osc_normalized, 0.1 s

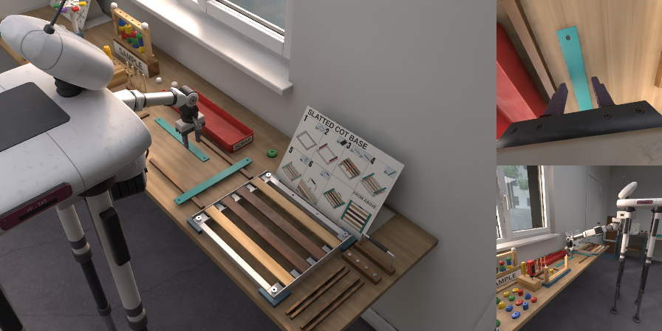R 713 363 38, 1 0 -100, -100 2 -1, 46. Base. Camera -141 -897 1310, 50 54 -68, 74 -68 0

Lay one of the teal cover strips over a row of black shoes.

[0.003, 0.007, -0.051, 0.000, 0.000, 0.000, 0.16, 0.000, 0.000, 0.000]
